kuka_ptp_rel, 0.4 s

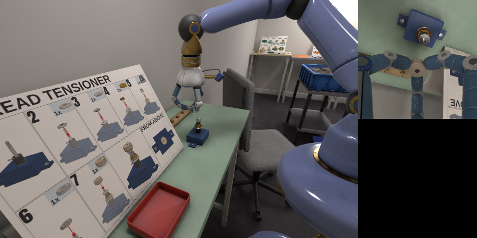R joints 69 47 78 101 -48 74 -40, 489 -138 110, -1 0 -100, 49 87 -1, 21, tips 0 -19 132, 16 9 131, -16 9 132. Torso joints 507. Base. Camera 438 436 357, 14 -89 -44, -99 -15 -1

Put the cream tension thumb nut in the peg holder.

PTP_REL {A1 -12.60, A2 8.57, A3 -9.13, A4 -18.69, A5 -3.26, A6 3.34, A7 5.09}
GRIP(6.2)
SET_thumb({thumb_x 0.0, thumb_y 1.6, thumb_z -0.8})
SET_index({index_x -2.6, index_y -0.9, index_z -0.9})
SET_middle({middle_x 1.0, middle_y -0.9, middle_z -0.9})
SET_torso({t1 0.8})
